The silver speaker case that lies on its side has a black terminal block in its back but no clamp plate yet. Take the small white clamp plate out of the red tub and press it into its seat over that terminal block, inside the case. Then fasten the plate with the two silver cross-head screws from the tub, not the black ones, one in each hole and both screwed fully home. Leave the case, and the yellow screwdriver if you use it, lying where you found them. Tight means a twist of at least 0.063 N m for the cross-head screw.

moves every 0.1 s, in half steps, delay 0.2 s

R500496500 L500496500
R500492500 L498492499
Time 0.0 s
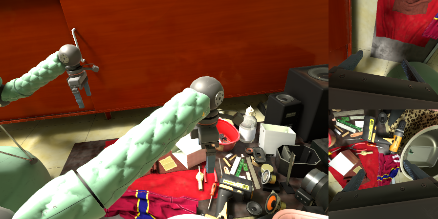C532 R520621367500600500505500400110e425577285 L396613463500600500506500400110e280603481

R498478499e500482504 L498480499e503484499
R498462499e500466504 L500464500e503466499
R500448500e501454503 L500450500e506456502
R500448500e503456503 L498446499e507460503
R500450500e503458503 L499450497e508462501
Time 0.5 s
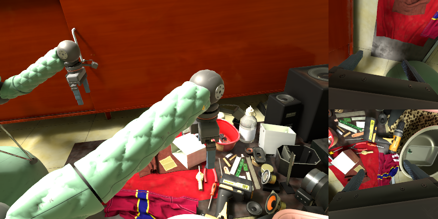C532 R520615367500600500505500400110e425573285 L396608463500600500506500400110e280600481

R498456499e500460504 L501456498e504462500
R498458499e500460504 L500458500e504460500
R499460497e500460504 L500460500e503460499
R501470498e499462506 L498470499e497460497
Re499476506 Le498474499
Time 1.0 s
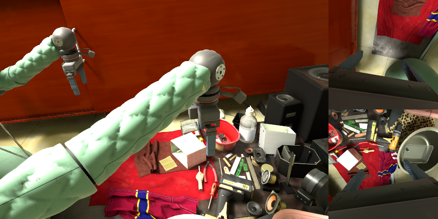C532 R520603367500600500505500400110e425562285 L396596463500600500506500400110e281589481

hold
hold
hold
R498494499
R496494498 L501498498500500500496
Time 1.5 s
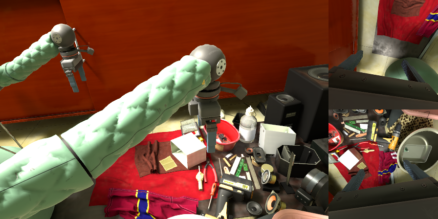C532 R520601367500600500505500400110e425557286 L396594463500600500506500400110e280583481

R490488498503500499500 L511502496e515500511
R482480497505502498500 L524508491501500498485e526494526
R474472495511506494500 L545520482502498494500e542488549
R468466497522508490500 L567532477504494491470e561482566
R500498500500500500500 L499498502500500500500
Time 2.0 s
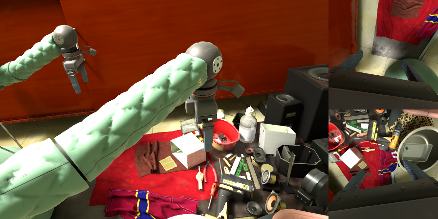C532 R518598366501600503504502400110e423558284 L400595462500600500506500400110e282583484

L499500497
hold
L498496499
R499496497
L498496499
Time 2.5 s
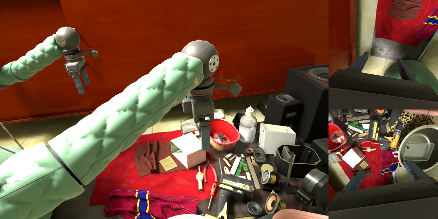C532 R517598366502600504503504400110e422559282 L401596461501600500506500400080e284582486

L503500499501498498500
R500496500 L517510501502494496500
L538528503501490492500
L561546505501484487500
L582564507503478484500
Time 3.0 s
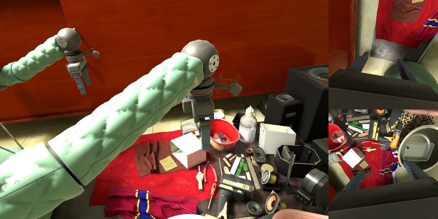C532 R517598366502600504504504400110e422559282 L403598461503600501509500400080e285583485

L599578508507474479500
L611590504508472475500
L620598499509472473500
L628602492510474472500
L632602481513478469500e570536415
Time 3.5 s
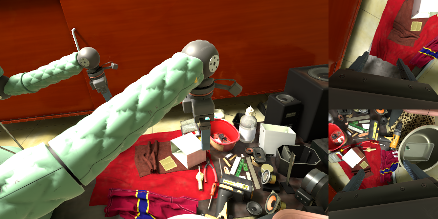C532 R517598366502600504504504400110e422559282 L428619463519598507531501405080e294590474

L631598469513482469500e574532410
L625590454513488469500e574526414
L616576443515494471500e571520422
L607564435514498473500e567514426
L592550433510502476500e561510435
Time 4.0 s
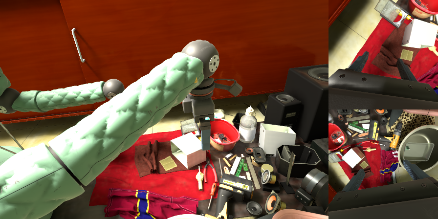C532 R517598366502600504504504400110e422559282 L462646455540589522546501411080e312598453

L579540434508504477500
L559526443505506483500
L541516456505506489500
L524506474503504493500
hold
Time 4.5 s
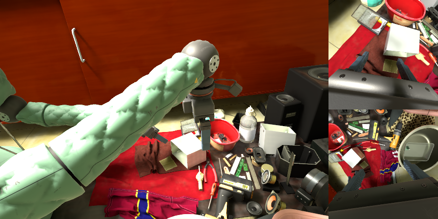C532 R517598366502600504504504400110e422559282 L483658440556578528544500410080e327601438

hold
hold
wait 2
L498494499
hold
hold
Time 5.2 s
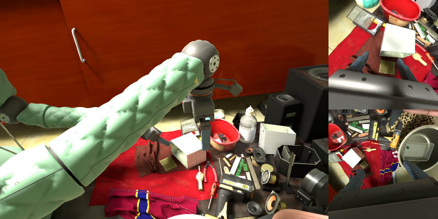C532 R517598366502600504504504400110e422559282 L485658437558577528543500410080e329601436

hold
L504508506500500500483
L509522510500500500460
L517538516500500500460
L523548518499500497460
L523550518499500497478
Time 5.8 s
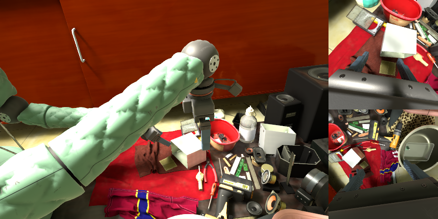C532 R517598366502600504504504400110e422559282 L485661438558577528543500410072e330601436

L521548516
L524540515
L523532512
L519526511
L518518508
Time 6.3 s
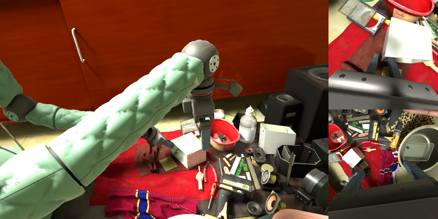C532 R517598366502600504504504400110e422559282 L492674443559576527543499410028e338600436

L511512505
L507506503
hold
hold
L500496500500500500472
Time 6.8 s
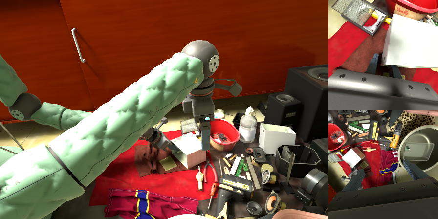C532 R517598366502600504504504400110e422559282 L496680445559576527543499410028e344599436

hold
hold
hold
hold
hold
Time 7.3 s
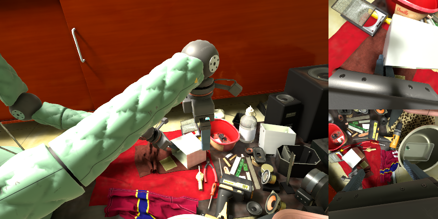C532 R517598366502600504504504400110e422559282 L496680445558576527543499410003e344599436

R489490500 L500492500
R481482498503502497500 L500484500
R475474498511504494500 L500474500
R470468498519506491500 L498468499500496500500
R465468500530510487500 L496464494501490498500
R468466504539514484500 L496462489501484498500
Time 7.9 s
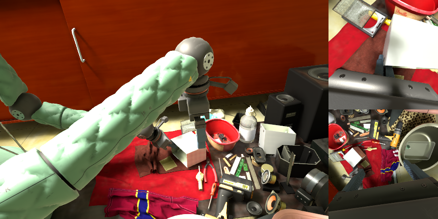C532 R514595366505600508502508400110e419561279 L496677445558577527543499410003e343599436

R468466504545516482500 L493466486501476498500e505502454
R468462504547516483500 L491472481500470500500
R468462504547514483500 L491480476497464503500
R470462504548514486500 L492482473493460506500
R468462504549514486500 L495480467489456510500
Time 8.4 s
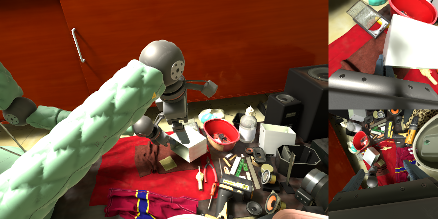C532 R505586367521589540494542409110e401574269 L494669442552577537558500419003e343600427

R468460504549512486500 L495478467483456514500e557482438
R466460503549510488500 L497472466474454519500e564480467
R466460503550510489500 L499468467467452521500e570480493
R467458501550508489500 L505464467460452518500e570478504
R467458501550508489500 L507464468456454516500e564480512
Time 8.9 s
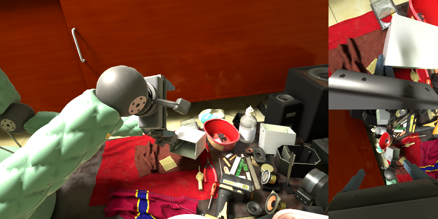C532 R497576367536561570492577437110e377586266 L493664434526587542585500448003e354596410

R467456501550506491500 L509464473451458514500e560480502
R465458500550504491500 L509466480447460512500e553478484
R464458498545502491500 L509468484445466507500e545478482
R462462497537502494500 L508472491442470503500e532488512
R468464497526502496500 L506478496443476501500e525494524
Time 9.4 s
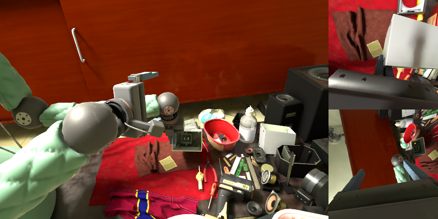C532 R488565367545521587497598478110e354595272 L494656427501600507599500487003e369591409

R475472498514500497500 L505482504445482500500
R481480498507500499500 L503488508447490497500
R487488501503500499500 L500494511451496496500
R493494501 L499502513453498497500
L499510513458500497500
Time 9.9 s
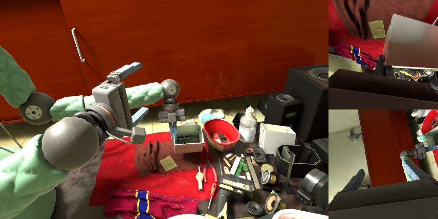C532 R480557365547501588500600499110e343598276 L496651426501590457600501506003e376589411

L497518512464500498500
L498520510473500497500
L499522508479500498500
L499522506487500499500
L501520503494500499500
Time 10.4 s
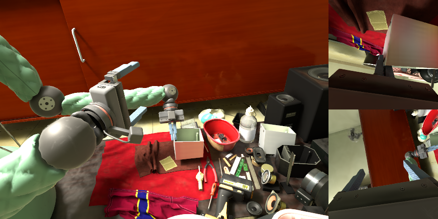C532 R480557365547500589500600499110e343598276 L495655429503569427600501506003e383586418

L497522501
L497518501
L499514502
L502508501
L500504500
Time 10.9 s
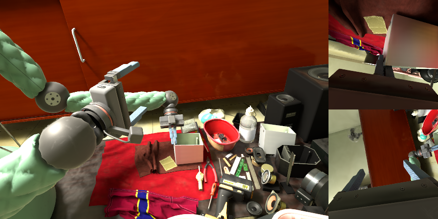C532 R480557366547501589500600499110e343598276 L495662429503564423600501506003e385584423

hold
hold
hold
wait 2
R497494501
hold
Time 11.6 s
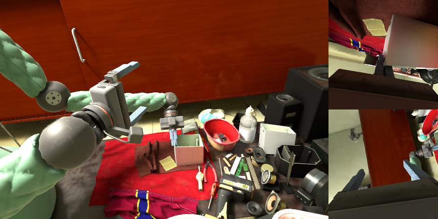C532 R480557365547500589500600499110e343598276 L495664429504564423600501506003e386584423

hold
hold
L500498500500500500523
hold
hold
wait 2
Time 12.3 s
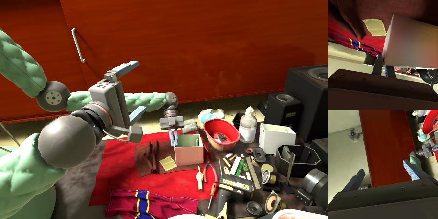C532 R479556366547500589500600499110e343598276 L495664429504564423600501506019e386584423

hold
L498492506
L498486514
L498476525
L499464537
L509454539502500501497
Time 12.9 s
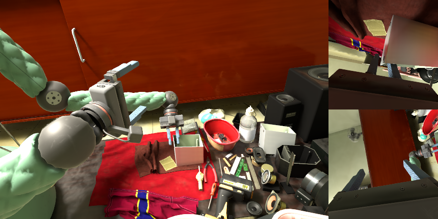C532 R479556366546500589500600499110e343598276 L495662432504564423600501506026e386584424

L526444531504500502500
L547436516512498503500
L564432508526496505493
R498496499 L573430503537494505489
L576426505545494506500
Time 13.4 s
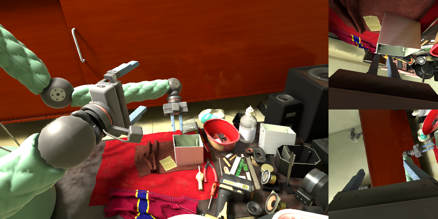C532 R479556366547501589500600499110e343598276 L502649439503569428600502507016e389582426

L574428510547494507500
L576426515547492507500
L575426519550492506496
L571428526548492505500
L573424532549492504495
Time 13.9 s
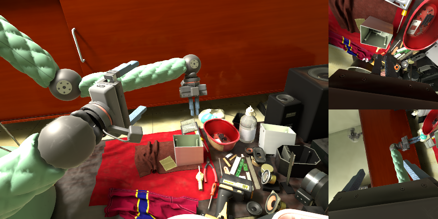C532 R479556366546500589500600500110e343598276 L523630442501593462599505515005e401574425

L573422534547490503500
L566426529539492501500
L557436525526496500500
L544448519515498500500
L528466512
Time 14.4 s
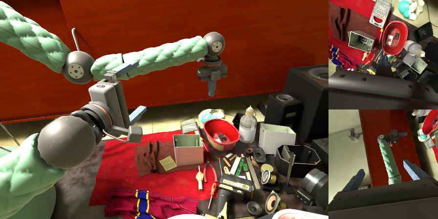C532 R479556365547500589500600500110e343598276 L542612450499600501597501523000e416560429

L513482506
L506490502500500500500
hold
hold
hold
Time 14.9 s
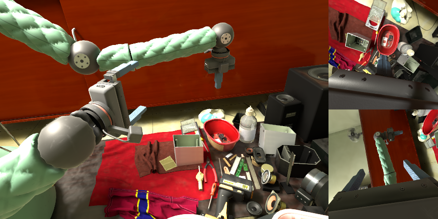C532 R479556365547500589500600499110e343598276 L547606452498600506597500524000e423552430

R499500502 L498500499
R500506500e505508498 L498506499e507500503
R498516499e505518498 L498516499e507512503
R498528499e504530500 L499526502e507522503
R499536502e504538502 L500534500e507530503
R499544502e504544502 L498544499e506536502
R500548500e501544503 L498550499e506536502
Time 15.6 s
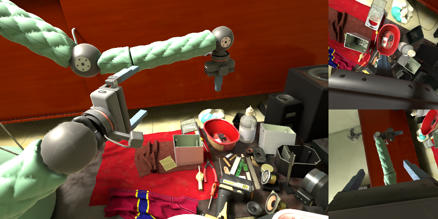C532 R479560365546500589500600499110e343601275 L547610452498600506597500524000e423556431

R498548499e501544503 L498548499e506534502
R498542499e501542503 L500540500e506534502
R498538499e504542502 L498536499e506534502
R499540502e504542502 L497538501e506534502
R499542502e504542502 L497542501e506536502
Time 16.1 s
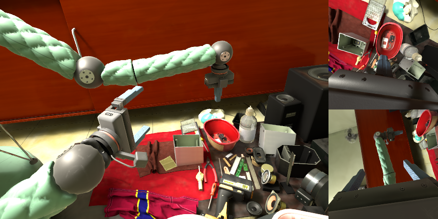C532 R479573365546500589500600500110e342613275 L547623452499600506597500524000e423567431

R500538500e504542502 L500538500e506534501
R498536499e504540502 L500536500e506532501
R498538499e504540502 L498536499e506534502
R500540500e504542502 L498540499e506536502
R500538500e504542502 L500538500e506536502
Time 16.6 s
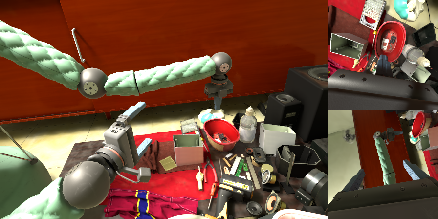C532 R479584365547500589500600500110e342624275 L547634452499600506597500524000e423578431

R499538502e504542502 L500538500e506536502
R497538501e502542501 L497538501e506536502
R500538500e502542501 L497538501e504536502
R500540500e501542503 L500540500e506536502
R500540500e501544503 L500540500e506536502
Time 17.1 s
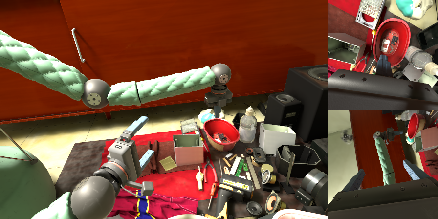C532 R479596366546500589500600499110e343636275 L547645452498600506597500524000e423590431

R498538499e502542501 L498536499e504536502
R498536499e502542501 L498534499e504536500
R499538502e502542501 L500538500e504536500
R499534502e504542502 L500534500e506536502
R500528500e506542501 L498528499e504538502
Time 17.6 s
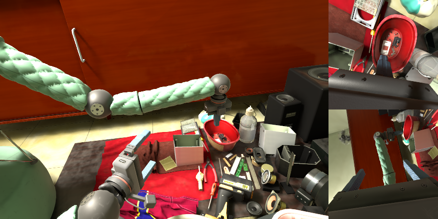C532 R479607365547500589500600499110e342647275 L547657452498600506597500524000e423601431

R500516500e504530500 L498516499e504526502
R500506500 L500506500
hold
hold
hold
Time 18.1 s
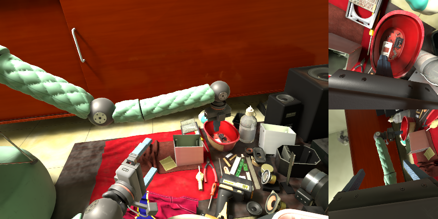C532 R480613366547500589500600500110e344655275 L547663452498600506597500524000e424609431

hold
L500506500
L502520501
L506536501
L508548501
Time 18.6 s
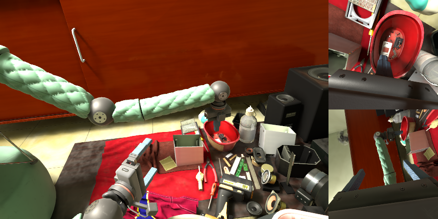C532 R479614365547500589500600500110e343655275 L547664452499600506597500524000e424609431

L508554501
L509556499
L507546499
L504538500
L504524502
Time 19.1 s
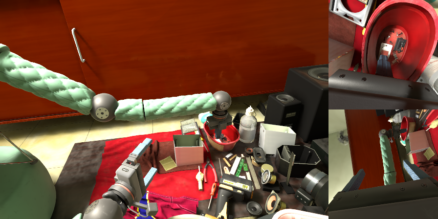C532 R480614365547501589500600499110e343655275 L550677452498600506597500524000e427605432

L500512500
L498504499
hold
L500496500
hold
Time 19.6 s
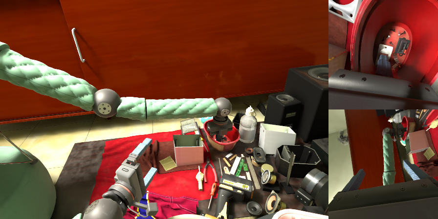C532 R479614365547500589500600499110e343655275 L551684452498600506597500524000e430601433

hold
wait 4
L498494499
hold
hold
hold
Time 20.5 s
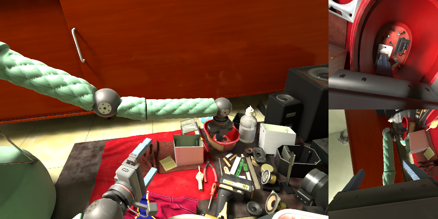C532 R480614365547500589500600499110e343655275 L551684452498600506597500524000e430601433

L497504501503500499500
L496510500504502500500
L496512500
L500506500
L506500502
L508496501
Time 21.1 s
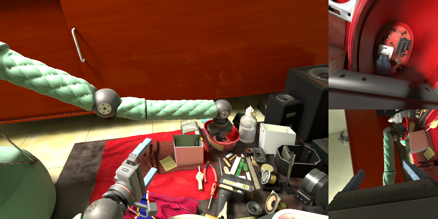C532 R480614365547500589500600499110e343655275 L550687452498600508597500523000e430600433

L502488501
L496482498500500500510
L490486498500500500509
L486490496500500500513
L482496497
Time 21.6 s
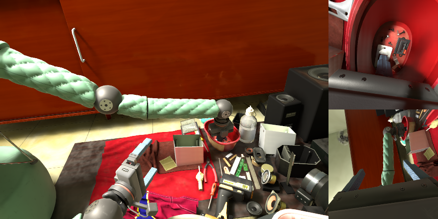C532 R479614366546500589500600499110e343655275 L552686452498600508597500523000e432598434

L485496496
L488498497
L492496499
hold
hold
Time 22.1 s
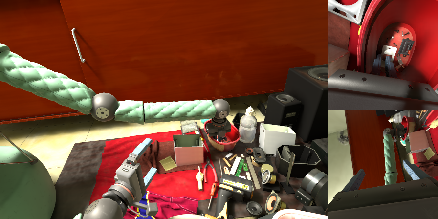C532 R480614365547500589500600499110e343655275 L548685451498600508597500523013e427605432

hold
hold
L499502497502498501500
L499508497
L498508499502498501500
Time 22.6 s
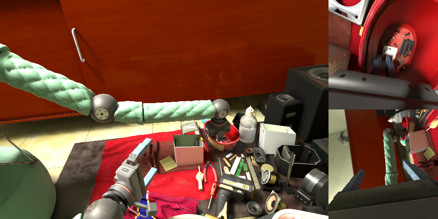C532 R480614365547500589500600499110e343655275 L548685451498600508597500523013e426606432

L497504501
hold
hold
hold
L498494499498500499500
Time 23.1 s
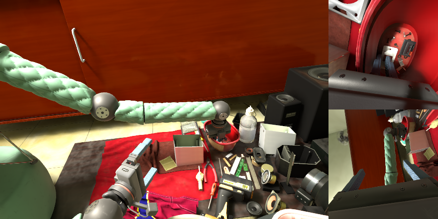C532 R479614365547500589500600500110e343655275 L548687451497600509597500524013e427604432

L501484498496500498487
L504486500
L508492501
L512496503
L512494503
